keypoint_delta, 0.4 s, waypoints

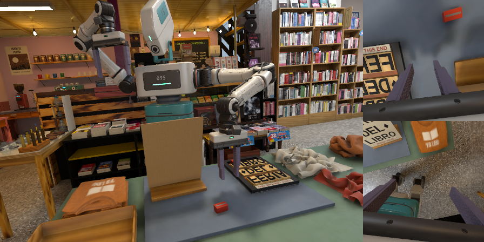R -295 -60 861, 0 100 0, -98 0 19, 128. L 151 351 652, 0 100 1, -97 0 -22, 47. Base. Camera 423, -2 20 98, 100 8 0

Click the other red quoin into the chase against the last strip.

R499500500501500500501501500 L464498414500500497499500500 B500500500
